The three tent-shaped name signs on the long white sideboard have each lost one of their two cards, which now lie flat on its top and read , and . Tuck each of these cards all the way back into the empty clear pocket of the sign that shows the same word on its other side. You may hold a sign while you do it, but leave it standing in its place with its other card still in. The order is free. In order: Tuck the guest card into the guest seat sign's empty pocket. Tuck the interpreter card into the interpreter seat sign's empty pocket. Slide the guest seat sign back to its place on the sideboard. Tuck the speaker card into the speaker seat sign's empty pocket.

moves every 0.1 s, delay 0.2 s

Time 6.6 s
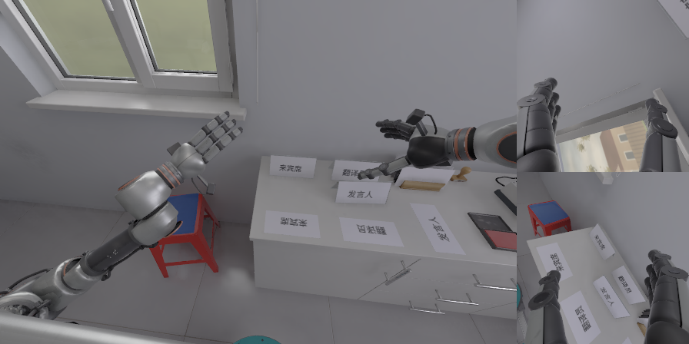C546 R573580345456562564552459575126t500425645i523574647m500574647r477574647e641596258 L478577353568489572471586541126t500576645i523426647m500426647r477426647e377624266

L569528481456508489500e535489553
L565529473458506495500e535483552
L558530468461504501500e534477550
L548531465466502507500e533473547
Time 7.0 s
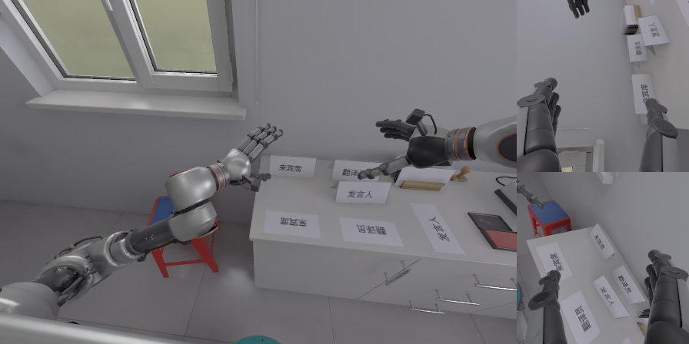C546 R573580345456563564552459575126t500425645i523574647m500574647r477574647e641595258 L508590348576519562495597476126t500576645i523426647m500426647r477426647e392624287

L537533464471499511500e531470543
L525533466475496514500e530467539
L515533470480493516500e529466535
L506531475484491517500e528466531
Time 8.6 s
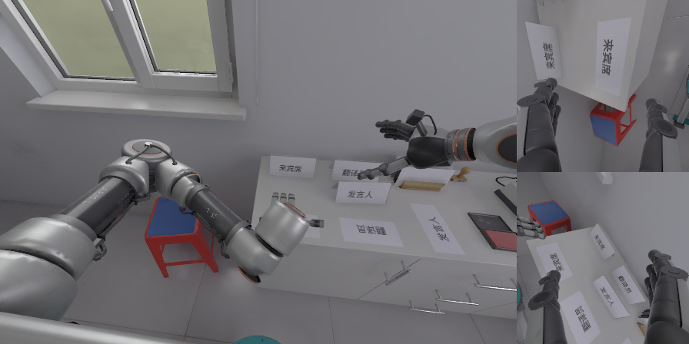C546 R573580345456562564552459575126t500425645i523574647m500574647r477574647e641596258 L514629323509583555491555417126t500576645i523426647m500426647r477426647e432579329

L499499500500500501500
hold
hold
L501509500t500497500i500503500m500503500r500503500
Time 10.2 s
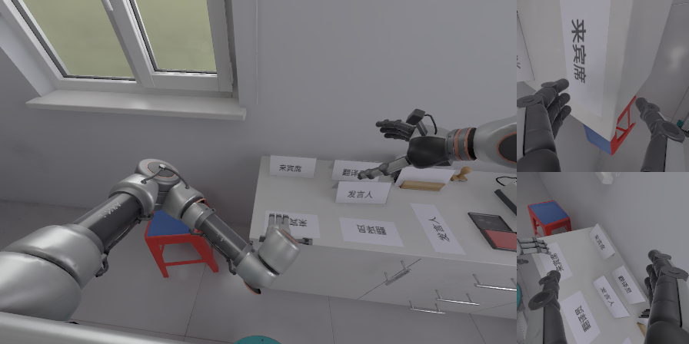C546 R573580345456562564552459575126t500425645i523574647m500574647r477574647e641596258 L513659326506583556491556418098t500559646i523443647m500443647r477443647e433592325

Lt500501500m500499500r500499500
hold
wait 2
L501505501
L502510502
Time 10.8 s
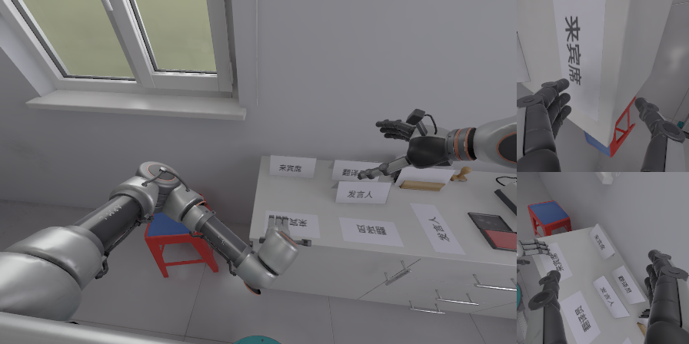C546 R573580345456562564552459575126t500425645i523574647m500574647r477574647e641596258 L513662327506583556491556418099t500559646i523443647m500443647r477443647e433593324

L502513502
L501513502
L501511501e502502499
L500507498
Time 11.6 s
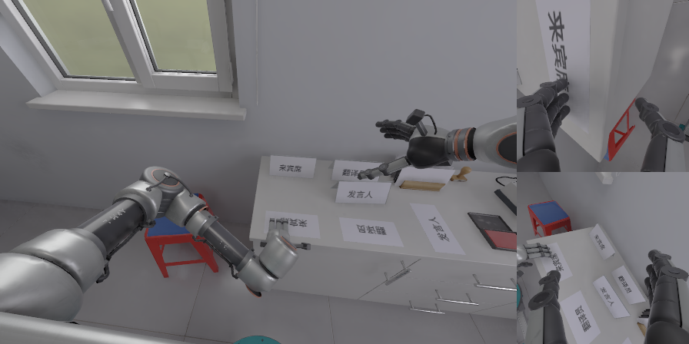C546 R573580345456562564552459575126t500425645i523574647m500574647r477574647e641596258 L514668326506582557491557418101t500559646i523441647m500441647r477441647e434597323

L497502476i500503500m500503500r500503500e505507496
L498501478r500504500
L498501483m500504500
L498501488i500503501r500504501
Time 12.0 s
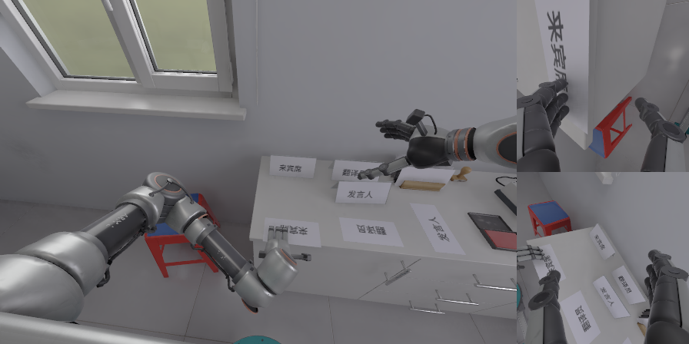C546 R573580345456562564552459575126t500425645i523574647m500574647r477574647e641596258 L513668318507582556491557418101t500559645i523440646m500440646r477440646e435600321

L499497494i500503501m500504501
L500494497i500504501r500504501
L500492499i500502500m500502500
L500492500i500499500m500499500r500499500
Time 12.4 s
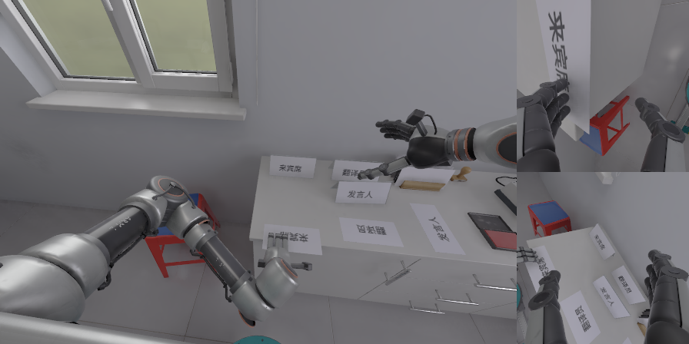C546 R573580345456562564552459575126t500425645i523574647m500574647r477574647e641596258 L513668313506582556491557418099t500559645i523442647m500442646r477442647e436602320

L500495501m500498500
hold
hold
hold
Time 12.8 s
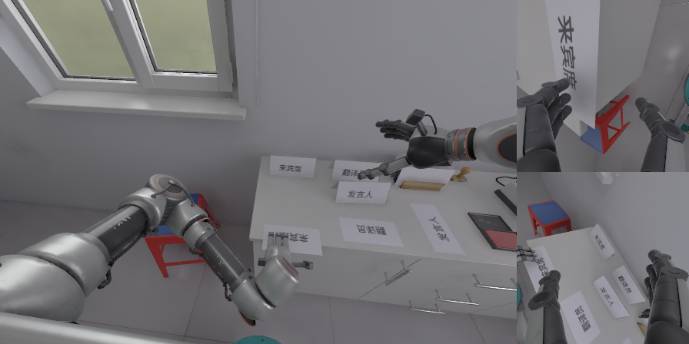C546 R573580345456562564552459575126t500425645i523574647m500574647r477574647e641596258 L513665312506583556491556418099t500559646i523443647m500443647r477443647e436601321

L499500500503502499500t500495500i500504500m500504500r500504500
L498500500505504497500e498497502
L497499501508506496500i500504500m500505500r500504500
L497499501510507495500i500504500m500505500r500504500
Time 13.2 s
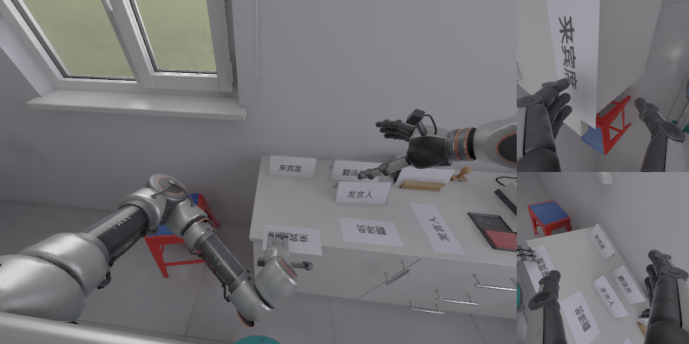C546 R573580345456562564552459575126t500425645i523574647m500574647r477574647e641596258 L512665312508581558490559420095t500557646i523444647m500444647r477445647e436601321

L497500501511508494500t500498500i500504500m500505500r500504500e489506496
L497500502512508494500i500504500m500505500r500504500e484512493
L496500502513509494500t500497500i500504500m500505500r500504500e481514491
L496501502513509494500t500496500i500504500m500505500r500504500e480514490
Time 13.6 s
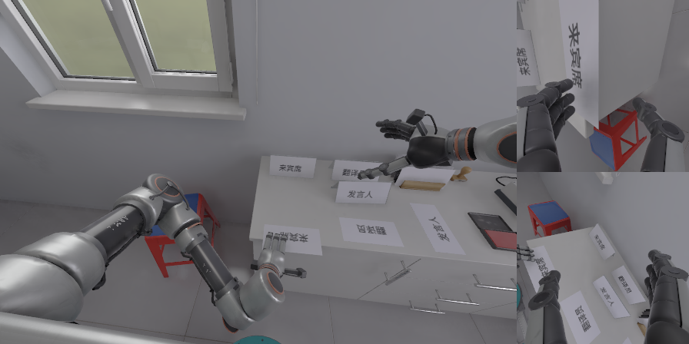C546 R573580345456562564552459575126t500425645i523574647m500574647r477574647e641596258 L511664313521570568487571431087t500555645i523449647m500450647r477449647e433601321

L496501502512509493500i500504500m500505500r500505500e479512490
L496500501512509493500t500496500i500505500m500505500r500505500e479511490
L496500502513508494500t500496500i500505500m500505500r500505500e479511490
L496500502513508494500t500496500i500505500m500505500r500505500e479510489
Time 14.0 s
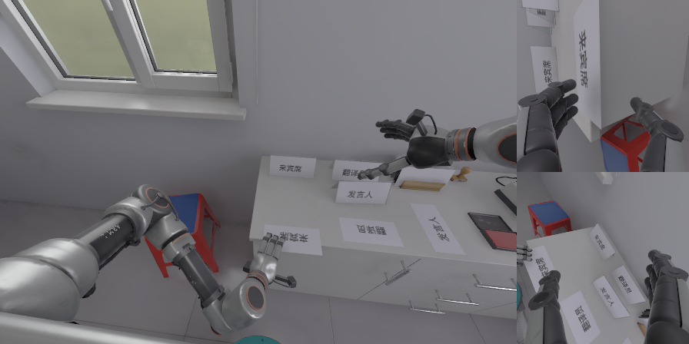C546 R573580345456562564552459575126t500425645i523574647m500574647r477574647e641596258 L510664314536554576486583447078t500551645i523454647m500456647r477454647e424606317

L496500502512509493500t500496500i500505500m500505500r500505500e479508489
L496501502512509494500t500496500i500505500m500505500r500505500e479507490
L496501503512509494500t500496500i500505500m500505500r500505500e481506490
L497500503512509493500t500496500i500505500m500505500r500505500e482505490
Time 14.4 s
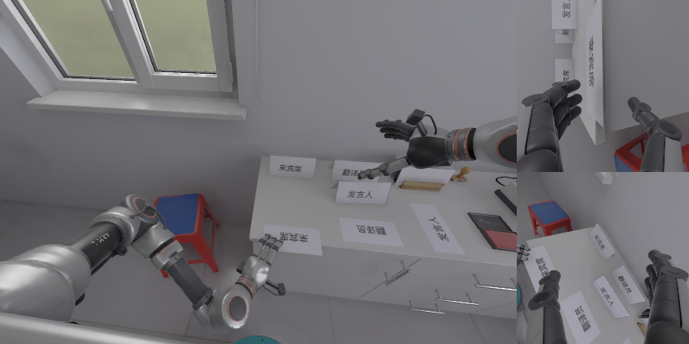C546 R573580345456562564552459575126t500425645i523574647m500574647r477574647e641596258 L509663315550536579488593465068t500547645i523459647m500462647r477460647e416611312

L497500503513509493500t500496500i500505500m500505500r500505500e483504491
L496501502513509494500t500496500i500505500m500505500r500505500e485504491
L496500503511509494500t500496500i500505500m500505500r500505500e486503492
L497500503510508495500t500495500i500505500m500505500r500505500e488503493
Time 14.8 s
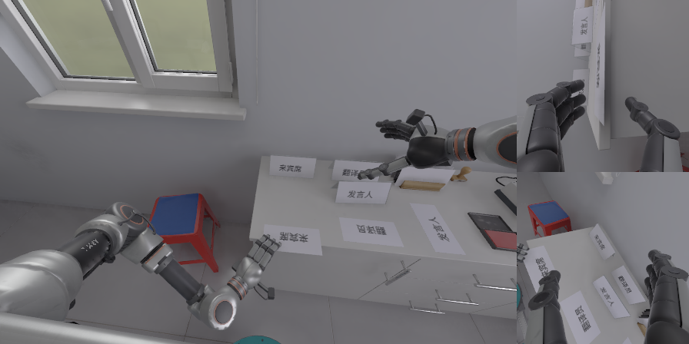C546 R573580345456562564552459575126t500425645i523574647m500574647r477574647e641596258 L508663316563516576494599485058t500543645i523465647m500467647r477466647e408613307

L498501503508506496500t500495500i500505500m500505500r500506500
L499501503505504497500t500495500i500506500m500505500r500506500e495501496
L500500503t500495500i500506500m500505500r500506500
L500501503501500500500t500494500i500506500m500505500r500506500e495503495
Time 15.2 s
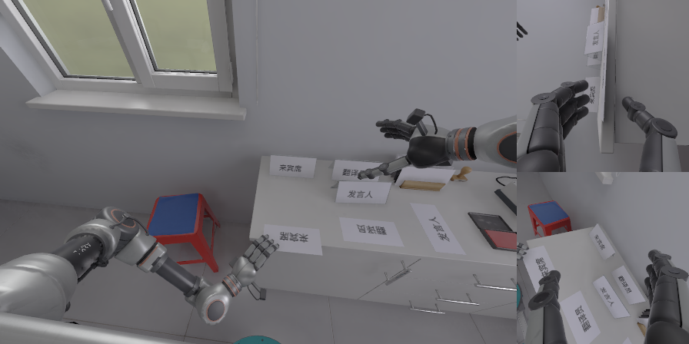C546 R573580345456562564552459575126t500425645i523574647m500574647r477574647e641596258 L507663317571501570500600499047t500538645i523471647m500473647r477472647e403614305

L500501503t500494500i500506500m500505500r500506500e494504494
Lt500494500i500506500m500505500r500506500e494503494
Lt500494500i500506500m500505500r500506500e495503494
Lt500494500i500506500m500505500r500506500
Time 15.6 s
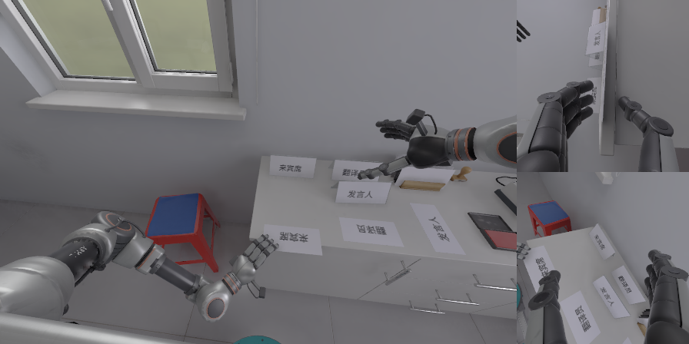C546 R573580345456562564552459575126t500425645i523574647m500574647r477574647e641596258 L507663318571500570500600500036t500532646i523478647m500479647r477479647e401616302

Lt500493500i500506500m500505500r500506500e497502497
L500500501t500493500i500506500m500505500r500506500
Lt500493500i500506500m500505500r500506500
Lt500493500i500506500m500506500r500506500
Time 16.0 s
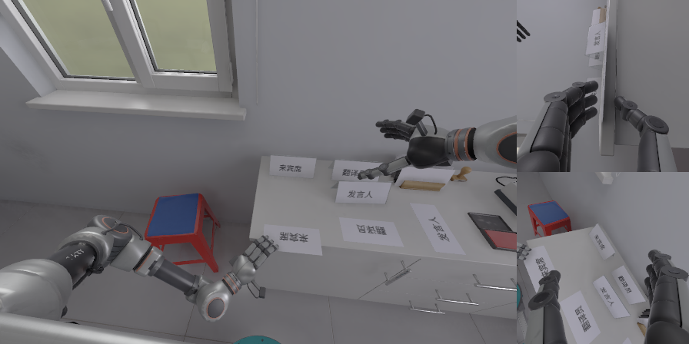C546 R573580345456562564552459575126t500425645i523574647m500574647r477574647e641596258 L507663318571500570500600500023t500525646i523485647m500485647r477486647e400617300

Lt500493500i500506500m500506500r500506500
Lt500493500i500506500m500506500r500506500
Lt500493499m500506499
Lt500493499i500503499r500501499
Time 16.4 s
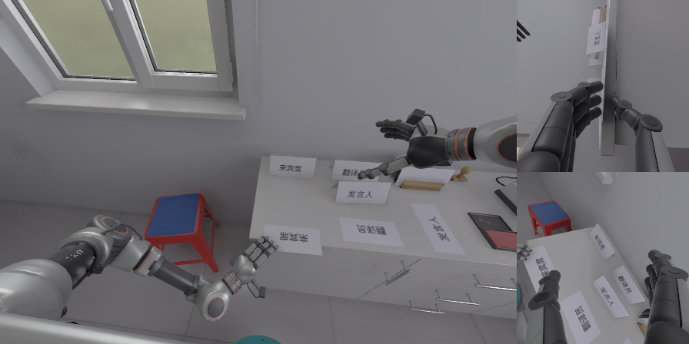C546 R573580345456562564552459575126t500425645i523574647m500574647r477574647e641596258 L507663318571500570500600500009t500518646i523492647m500491647r477493647e400617300

Lt500494500m500502500r500501499
Lt500495500
Lt500498499i500501500m500501499r500503499
R499500500500500501500 Lt500494497i500504499m500505498r500506498
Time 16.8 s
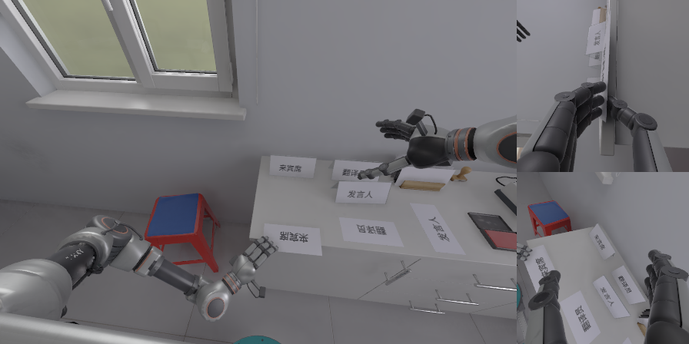C546 R573580345456562564552459575126t500425645i523574647m500574647r477574647e641596258 L506663318571500570500600500000t500511645i523496646m500495647r477493647e400617300

R496499499498500504500 Lt500490494i500507497m500507496r500509496
R491498499497501507500e499500502 Lt500489494m500508497
R486497498495501511500e500499502 Lt500489495i500507497m500508497r500509497
R482496497493502515500e499501502
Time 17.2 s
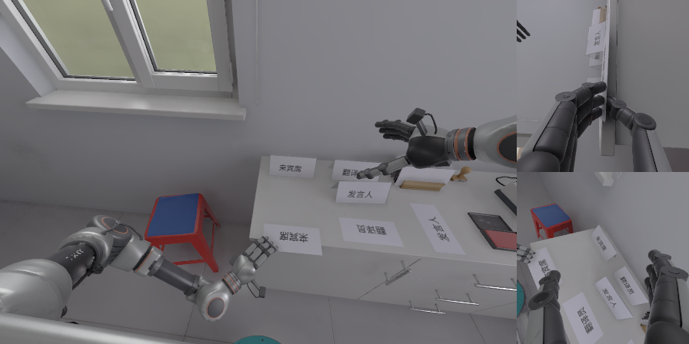C546 R571580344453562563553463576126t500425645i523574647m500574647r477574647e641596258 L507663318571500570500600500000t500509644i523497646m500496646r477495647e400617300

R479494496490502519500e498502503
R475491495488502523500e497502504 Lr500508496
R472489494484503526500e496503506
R471486493481504529500e496503505
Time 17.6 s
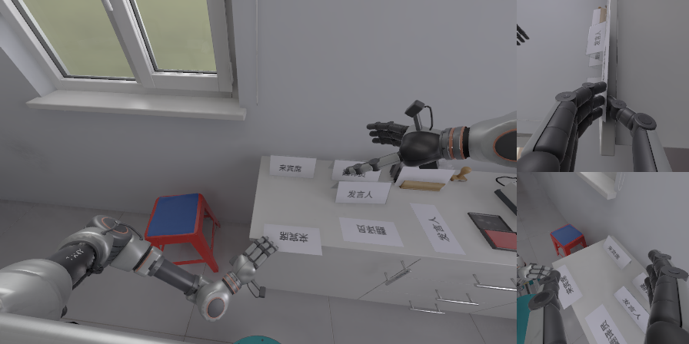C546 R563577343441556558562487577126t500425645i523574647m500574647r477574647e640596260 L507663319571500570500600500000t500510645i523497646m500496646r477495647e400617300

R471483493477504532500e496504505
R472480493473503534500e495504506
R473477494469503536500e494504506
R476474497464503537500e494505507
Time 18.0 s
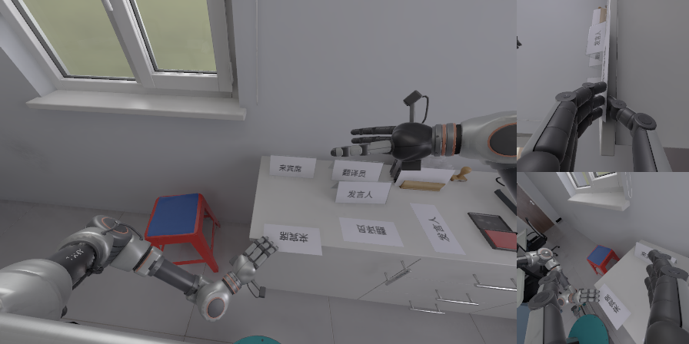C546 R550570339422542546561539569126t500425645i523574647m500574647r477574647e638597262 L507663319571500570500600500000t500509645i523497646m500496646r477495647e400617300

R479473499459502538500e493505508
R482472503455501539500e493505508
R487471508451500539500e492505508
R491472514447499539500e491505509
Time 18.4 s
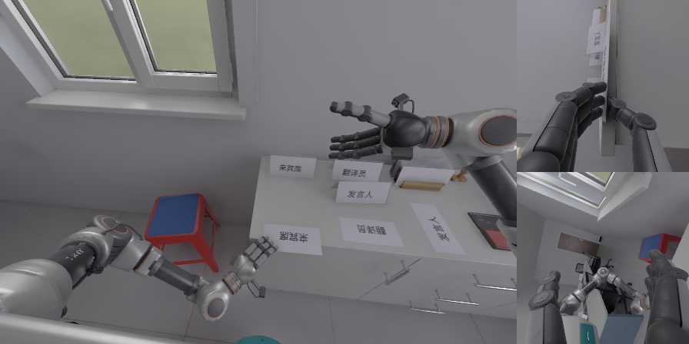C546 R539558337407516532525593525126t500425645i523574647m500574647r477574647e636598266 L507663318571500570500600500000t500509645i523497646m500496646r477495647e400617300

R495476520444497538500e491505509
R498481527442496538500e491505509
R501487533440495538500e491504509
R503494540438493538500e491504510
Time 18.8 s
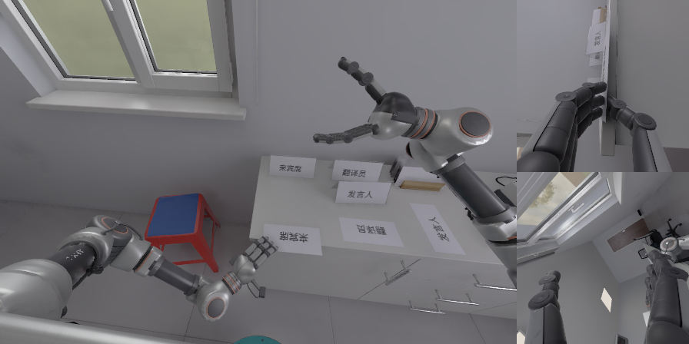C546 R536546344405486529472580447126t500425645i523574647m500574647r477574647e633599270 L507663318571500570500600500000t500509645i523497646m500496646r477495647e400617300

R504498554436494541500e487503516
R502499575440499541500e479498528
R497502591447505536500e471491539
R491511593451510529500
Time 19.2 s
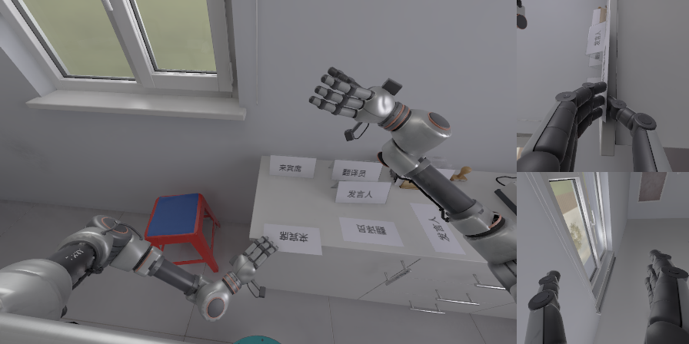C546 R537543366417466544460481410126t500425645i523574647m500574647r477574647e628600276 L506663319571500570500600500000t500509645i523497646m500496646r477495647e400617300

R486524585451512523500
R482536572450513518500e472472537
R480544556451513513500e472471533
R477550540453512508500e472468530
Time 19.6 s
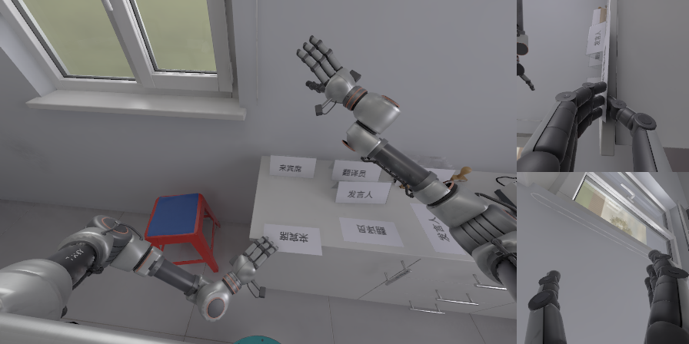C546 R533550405437481575474414457126t500425645i523574647m500574647r477574647e615593293 L507663318571500570500600500000t500509644i523497646m500496646r477495647e400617300

R478550526455513505500e473465527
R482548513458514502500e475464523
R490545502461514500500e478468518
R498540493464513501500e482473514
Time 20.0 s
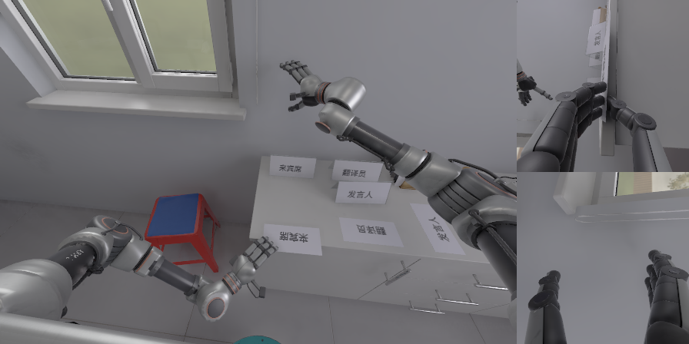C546 R524573420451530582485405526126t500425645i523574647m500574647r477574647e603580306 L507663318571500570500600500000t500509644i523497646m500496646r477495647e400617300

R502535488468512502500e487475510
R504529485471512501500e488480507
R505523483475511500500e489483507
R503519483479509500500e491484506
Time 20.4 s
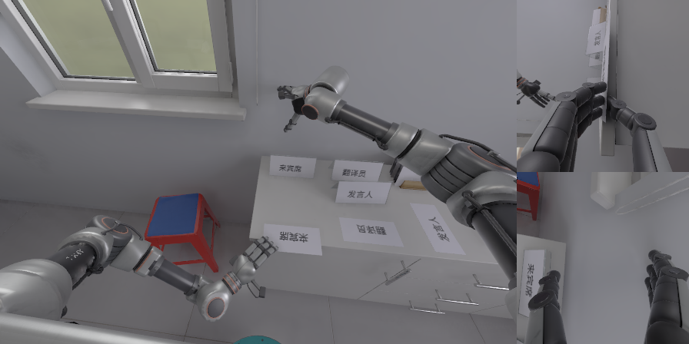C546 R523591417464567565497430571126t500425645i523574647m500574647r477574647e596568312 L507663318571500570500600500000t500509645i523497646m500496646r477495647e400617300

R502513485482507500500e492488503
R502510487486506500500e493489504
R502507490490504499500
R501504493493502499500
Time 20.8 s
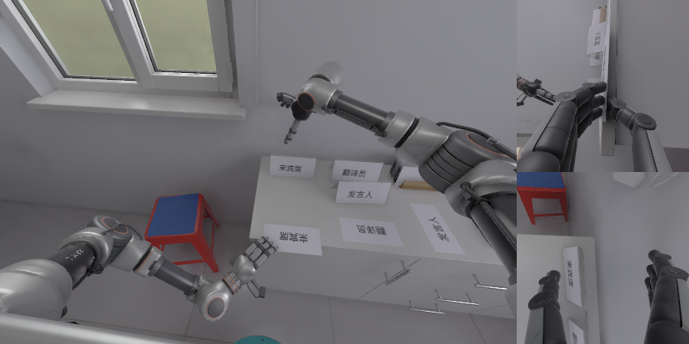C546 R525599409470583547508454588126t500425645i523574647m500574647r477574647e593563313 L507663318571500570500600500000t500509645i523497646m500496646r477495647e400617300

hold
R500500500499501500500
hold
hold
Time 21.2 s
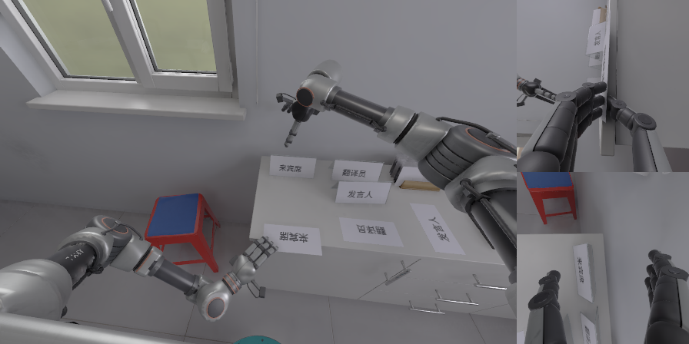C546 R525600407473587540510461591126t500425645i523574647m500574647r477574647e591560314 L507663318571500570500600500000t500509645i523497646m500496646r477495647e400617300

R500507501t500503500i500497500m500497500r500497500 L500495500
R500515502t500508500i500492500m500492500r500492500 L500488500
R499522502t500512500i500488500m500488500r500488500 L500478500499500501500i500507497m500508496r500506498
R498527502t500510500i500489500m500489500r500489500 L500471500498500502500
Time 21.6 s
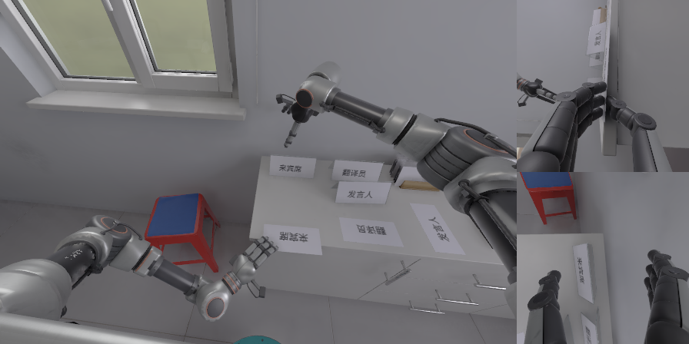C546 R525602407473587540511461591126t500427645i523572647m500572647r477572647e591561314 L507662318571500570500600500000t500510645i523497646m500496646r477496647e399617300

R498530503t500508500i500489500m500489500r500489500 L500464500497501503500e486483508
R499532503t500507500i500489500m500489500r500489500 L499460501496500504500e486480510
R498532503t500506500i500489500m500489500r500489500 L498460504495499505500e486480508
R498532503t500506500i500489500m500489500r500489500 L496462508494499505500e485479507
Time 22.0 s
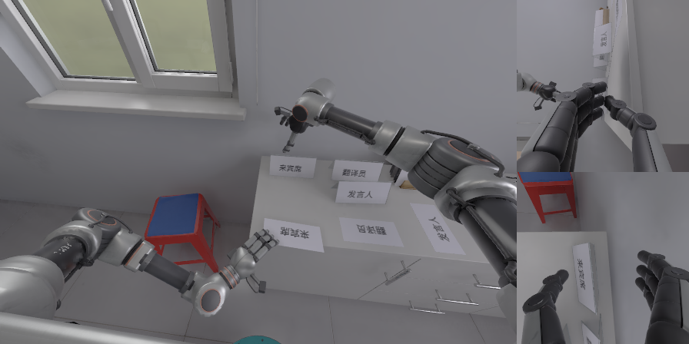C546 R525614408473587540511461592101t500438646i523557647m500557647r477557647e589567314 L506648318571506570496600496000t500510645i523497646m500496646r477495647e394612302

R498530503t500507499i500489500m500489500r500489500 L490470517493498504500e483476507
R499529502t500508499i500490500m500490500r500490500 L485478526491496503500e482474505
R498523502t500509500i500495500m500495500r500495500 L482483534490494504500e481472504
R499517502t500510500i500496500m500496500r500496500 L479485538489494504500e481470503
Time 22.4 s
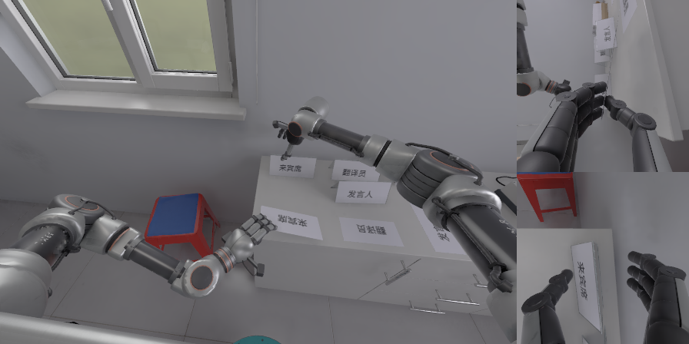C546 R524627409473587540511461592080t500446646i523543647m500543647r477543647e586574314 L503634324569518570489598485000t500510645i523497646m500496646r477495647e387602306

R500509501t500511500 L478487539489493504500e481469503
Rt500501500 L478487539490493504500e484470502
Rt500509499i500493499m500493499r500493499 L478487539489493503500e485468502
Rt500503500i500499500m500499500r500499500 L477488540489493503500e487467502
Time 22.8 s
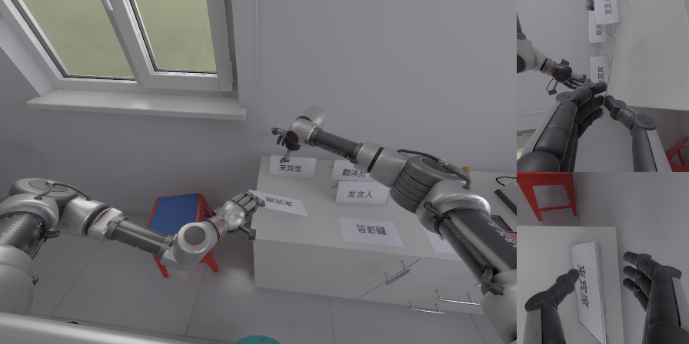C546 R524634410473587540511461591065t500456645i523539647m500539647r477539647e584577313 L494628340560534572486594468000t500510645i523497646m500496646r477495647e379589307

R500500500t500508499i500497499m500497499r500497499 L477488540489493504500e490468502
R500501500500499500500t500501500i500503500m500503500r500503500 L478487540489494504500e493466503
L478487539489494504500
L478488540489493504500
